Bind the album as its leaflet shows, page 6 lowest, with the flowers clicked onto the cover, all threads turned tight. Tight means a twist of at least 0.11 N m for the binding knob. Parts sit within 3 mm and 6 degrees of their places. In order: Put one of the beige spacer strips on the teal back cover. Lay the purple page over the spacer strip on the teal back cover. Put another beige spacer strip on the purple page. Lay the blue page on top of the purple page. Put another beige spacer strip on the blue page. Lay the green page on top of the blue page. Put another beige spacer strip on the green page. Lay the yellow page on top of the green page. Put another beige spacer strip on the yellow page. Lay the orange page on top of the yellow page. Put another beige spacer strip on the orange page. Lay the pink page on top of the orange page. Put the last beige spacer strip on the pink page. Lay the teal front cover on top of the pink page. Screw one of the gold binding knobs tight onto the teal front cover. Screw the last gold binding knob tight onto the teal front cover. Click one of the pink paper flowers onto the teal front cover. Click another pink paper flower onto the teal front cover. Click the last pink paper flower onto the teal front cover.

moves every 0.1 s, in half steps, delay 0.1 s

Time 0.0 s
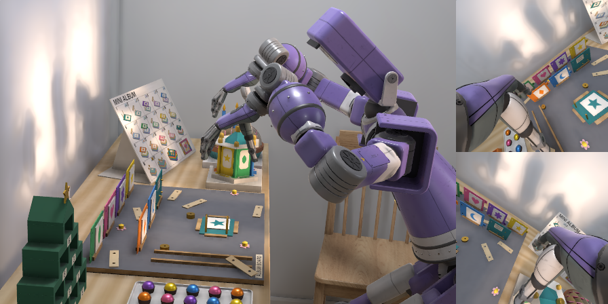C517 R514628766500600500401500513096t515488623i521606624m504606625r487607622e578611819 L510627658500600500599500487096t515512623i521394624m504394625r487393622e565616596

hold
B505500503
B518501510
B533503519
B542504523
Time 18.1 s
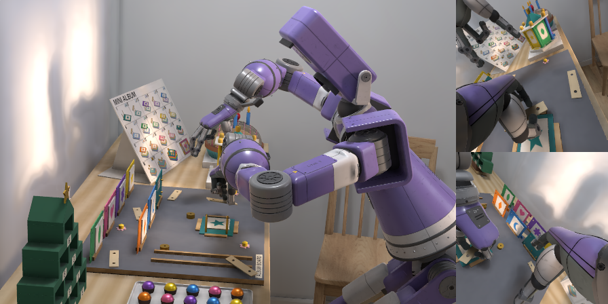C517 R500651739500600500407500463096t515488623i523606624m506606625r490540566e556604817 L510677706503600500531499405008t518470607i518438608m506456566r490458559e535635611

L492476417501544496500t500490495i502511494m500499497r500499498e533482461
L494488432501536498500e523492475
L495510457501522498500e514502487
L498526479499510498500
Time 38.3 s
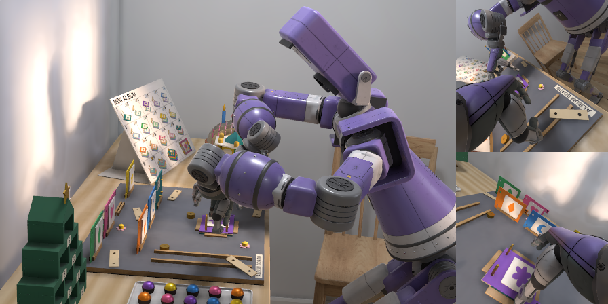C517 R505673701496600496400496499096t515488623i524605624m506606625r490541560e526616778 L509669637500600501467501406018t517476606i517430608m507457574r490459566e564629587

R489442603505470497500e573472621 L555540473498550499500
R489448592505472497500r500500502e574478601 L544538477498542499500
R490456582503476497500t500501500e571484582 L534538480499534498500
R491460572503480497500 L522536489501520498500
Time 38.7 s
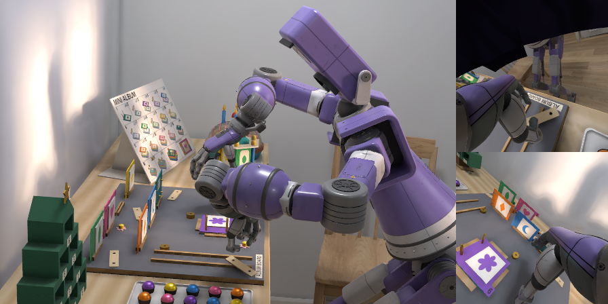C517 R502660723498600498402498478096t515487623i524605624m506606625r490540565e541609804 L521678631499600500434500425018t517476606i517430608m507457574r490459566e568629586

R491464564502482499500 L510534494500508500500
R493474550502486499500 L502522499
R494480536502490499500
R497488520
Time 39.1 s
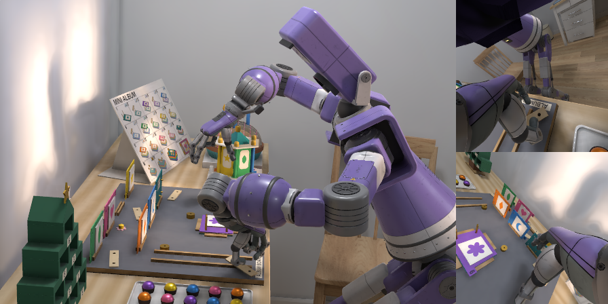C517 R501653736500600499406499465096t515488623i524605624m506606625r490540566e553608815 L524685629500600500427500432018t517476606i517430608m507457574r490459566e569631586

hold
hold
hold
hold
hold
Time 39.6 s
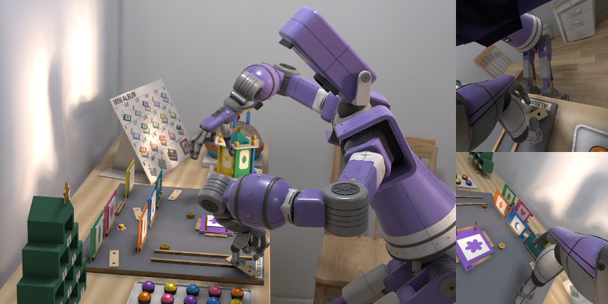C517 R500651739500600500407500463096t515488623i524605624m506606625r490540566e554608817 L524685629500600500427500431018t517476606i517430608m507457574r490459566e569631586

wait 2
L498510499
L498520501
L498524501
L500524500
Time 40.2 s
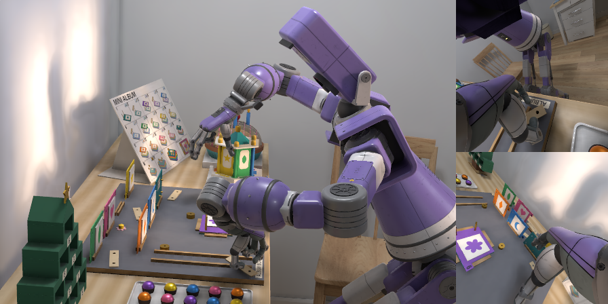C517 R500651739500600500407500463096t515488623i524605624m506606625r490540566e554608817 L524688629500600500427500431018t517476606i517430608m507457574r490459566e569631586

L500518500
L500514500
hold
hold
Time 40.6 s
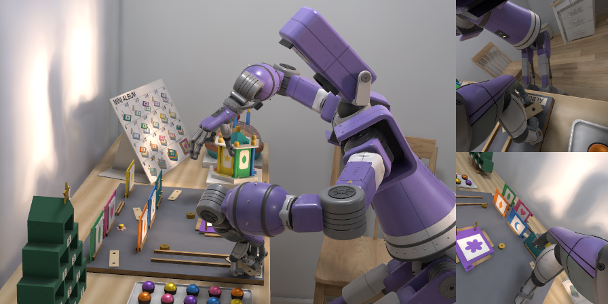C517 R500651739500600500407500463096t515488623i524605624m506606625r490540566e554608817 L524691629500600500427500431018t517476606i517430608m507457574r490459566e568633586

hold
Lt500497500i500504500
Lt500495500i501505500
Li501505500
Li501505500
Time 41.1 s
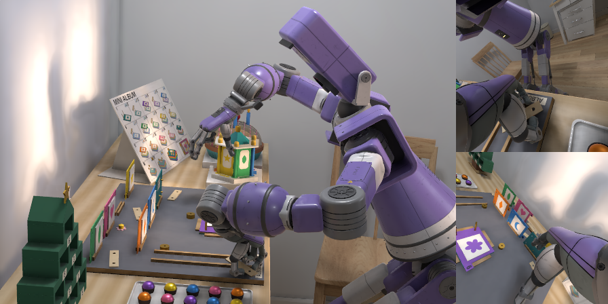C517 R500651739500600500407500463096t515488623i524605624m506606625r490540566e554608817 L524691629500600500427500431014t517474606i517433608m507457574r490459566e568633586

Li500505500
Lt500498500i500505500
Lt500502500i500501499
Lt501498499i501504498m500500499r500500499
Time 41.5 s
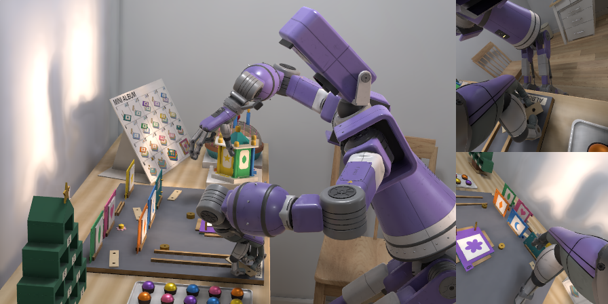C517 R500651739500600500407500463096t515488623i524605624m506606625r490540566e554608817 L524691629500600500427500431009t517471606i518438608m507457574r490459566e568633586

Lt501494497i502507496m500500497r500500497
Li501505498
L500498500t499498499i500502499m500500497r500500497
L499484502t499498499i500503499m500500497r500500497
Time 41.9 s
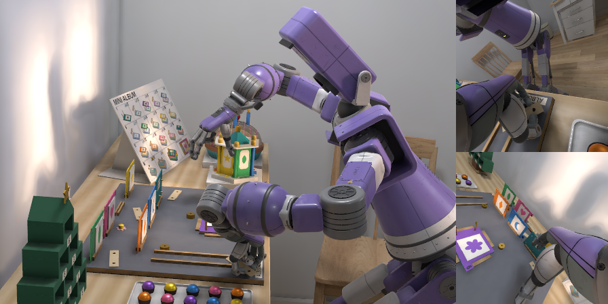C517 R500651739500600500407500463096t515488623i524605624m506606625r490540566e554608817 L524691629500600500427500431007t518470606i519439607m507457571r490459563e568633586

L498470508499496498500m500500497
L494462529497488497500i500503499m500500497r500500497
L487462556497478495500m500500497
L480466582498470491500m500500497r500499497
